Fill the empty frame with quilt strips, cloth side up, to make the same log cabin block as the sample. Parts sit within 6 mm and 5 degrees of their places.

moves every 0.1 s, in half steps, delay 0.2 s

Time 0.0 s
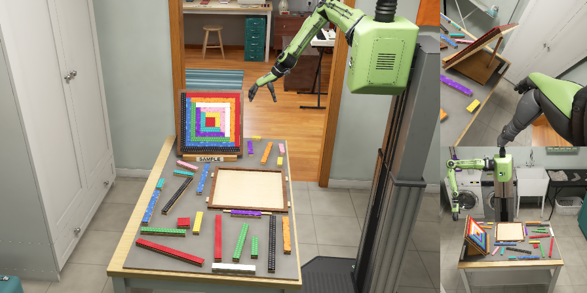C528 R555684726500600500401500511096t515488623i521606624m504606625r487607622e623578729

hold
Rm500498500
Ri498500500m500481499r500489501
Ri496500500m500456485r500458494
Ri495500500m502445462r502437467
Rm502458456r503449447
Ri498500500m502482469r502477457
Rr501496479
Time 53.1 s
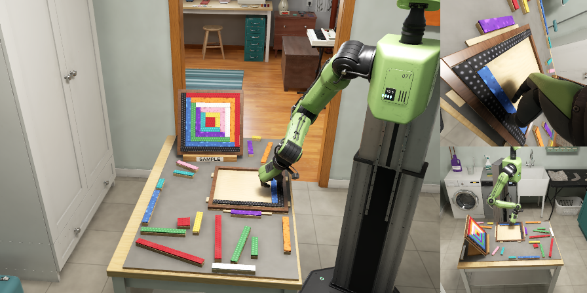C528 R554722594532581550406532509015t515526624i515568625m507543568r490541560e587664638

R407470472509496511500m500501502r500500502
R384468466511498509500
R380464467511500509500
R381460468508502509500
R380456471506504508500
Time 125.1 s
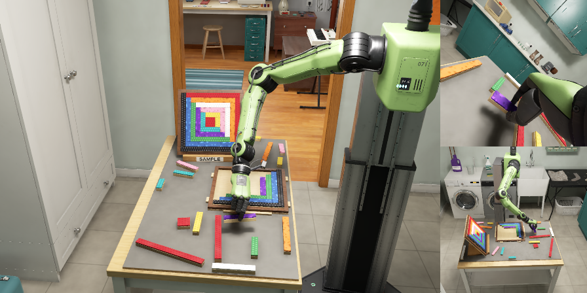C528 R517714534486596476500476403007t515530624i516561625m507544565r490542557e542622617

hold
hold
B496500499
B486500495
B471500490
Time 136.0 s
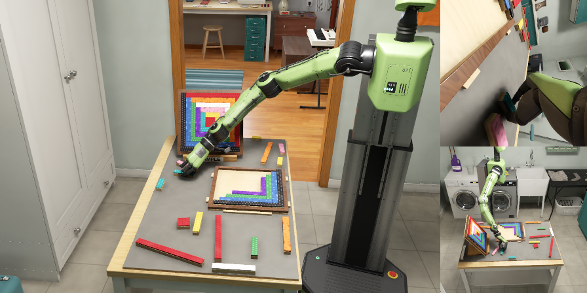C528 R465725623438576521469500405007t515530624i516561626m507544572r490540564e553642660

R505456489510482493500m500500497r500500497
R511452481514464493500
R518460473516450492500t502518494m500500497r500501497
R528470470514442488500
R540474469510438486500
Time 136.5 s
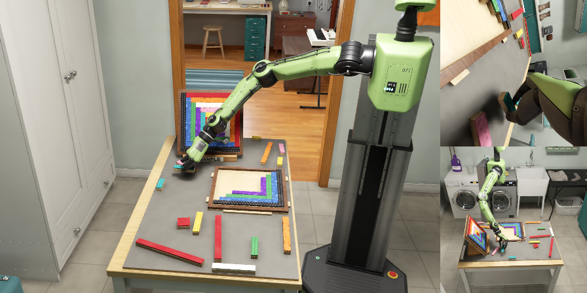C528 R466717621438577517483508402007t515530624i515561626m507544568r490540560e547629661

R550476470507438486500m500500497r500501498
R562478471502438482500
R573478473498438479500
R584476475492438477500m500501499r500501499
R594472476486438476500
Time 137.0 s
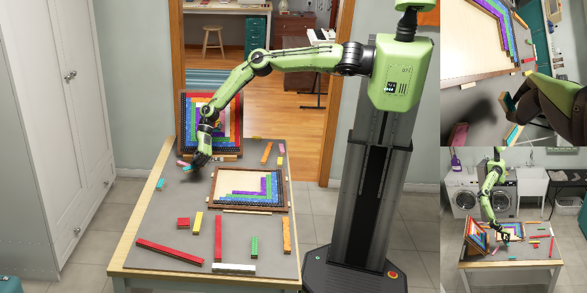C528 R478710611447584489541514410007t515531624i515561626m507544564r490542557e542617655

R601470479481440474500
R606468483478444474500
R607466487472448473500
R606462490468452473500
R603462492466456474500
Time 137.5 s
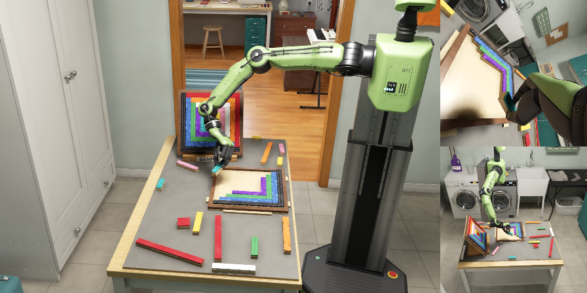C528 R505703603483588456584490447007t515531624i515561626m507545563r490543556e541614652

R594464493468462478500
R573472495473472482500
R548480497482484488500
R523488499491492494500
R507496500
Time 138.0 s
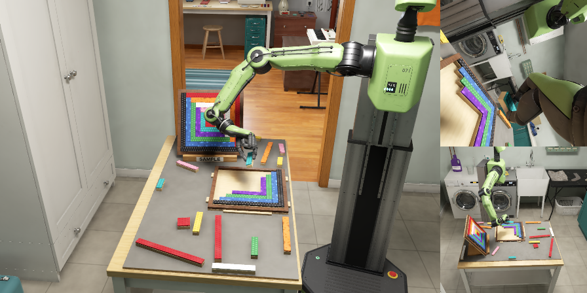C528 R532693600521571433592462488007t515531624i515561626m507545563r490543556e541615654

hold
hold
hold
R502508499e500510500
R500522500e500524500
R500538500e500536500
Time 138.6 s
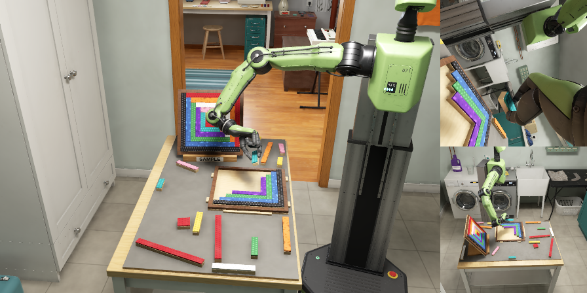C528 R535692600525568431591459493007t515531624i515561626m507545563r490543556e541615654

R500550500e501544502
R499554498e501546502
R497550499e501544502
R497546499e500544500
R499546498e500544500
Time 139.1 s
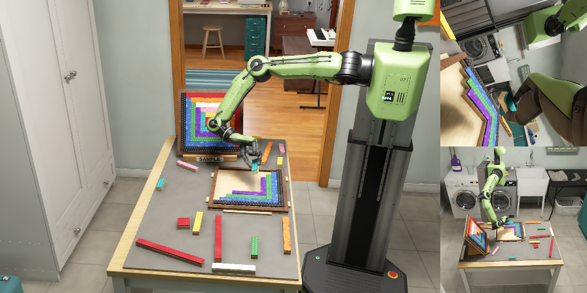C528 R535702600524568431591460492007t515531624i515561626m507545563r490543556e542625654

R499544498e500542500
R499534498e499542498
R499518498e499526498
Re500508500
hold
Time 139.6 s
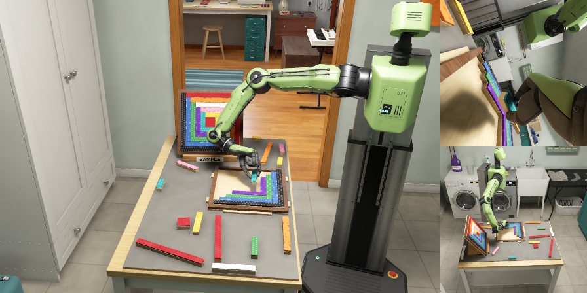C528 R535713600524568431591459492007t515531624i515561626m507545563r490543556e541637654

hold
R501500502
hold
R501506502501500502500
R503516501505502504500
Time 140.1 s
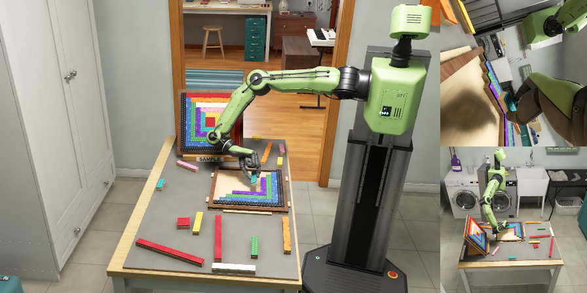C528 R535715600525568431591459493007t515531624i515561626m507545563r490543556e541638654

R504524499506502508500
R506532498502500513500
R509528496501500512500
R513514494
R514502493500500500500
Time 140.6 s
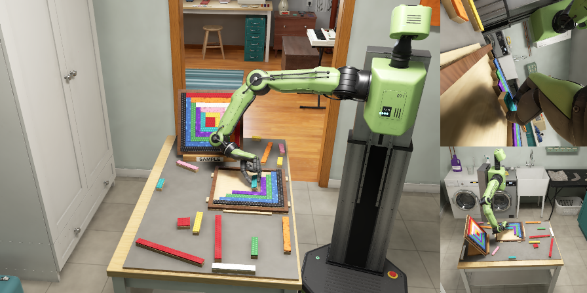C528 R536721600519571433594466491007t515531624i515561626m507545563r490543556e541638654

R513500491
R507500488
R501500487501500502500
hold
R501500497
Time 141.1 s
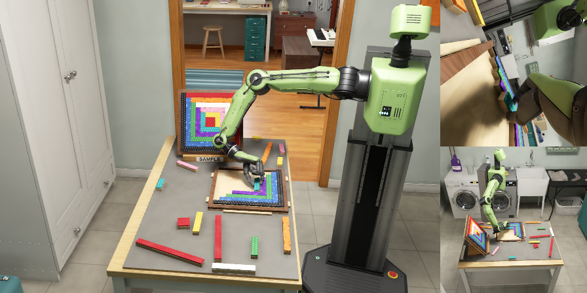C528 R538722598518572433594467490008t515530624i515561626m507545563r490543556e541637654

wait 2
Rt501512497i502487496
Rt500504499i500496499
Rt500499500i500501500
Rt500498500i500502500
Rt500497500i499503500
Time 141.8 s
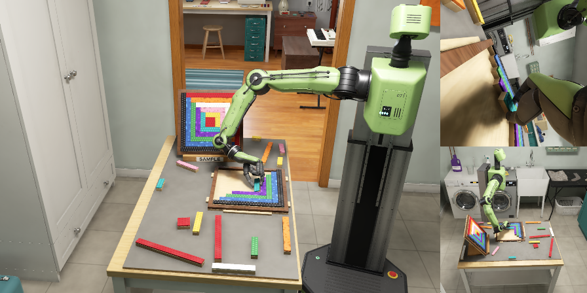C528 R538722597518572433594468490008t515529624i515561626m507545563r490543556e541637653

Rt500496500i499505500m500500501
Rt500495500i500507500m500500502r500498505
Rt500498500i500504499m500499507r500499505
Rm499499504r500500506
Rt500501500m499500506r500499506
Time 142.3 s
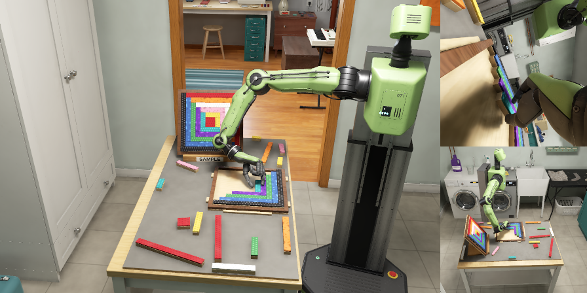C528 R538722597518572433594468490016t515524624i515567626m507545563r490542557e541637653

R500498500m500500502
R500488500498500494500m500500502r500499503
R498478501497500488500m500500502
R498474501497500488500r500500501
R500476500497498488500m500500502
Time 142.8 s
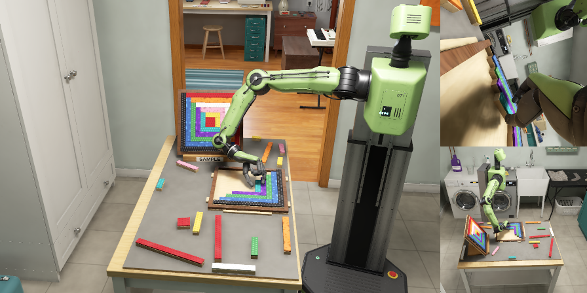C528 R538720597520571432593464491017t515524624i515569625m506544570r490540565e541637654

R500486500m500500502
R500496500m500500502
Rm500500502
hold
B501500500
B509500500
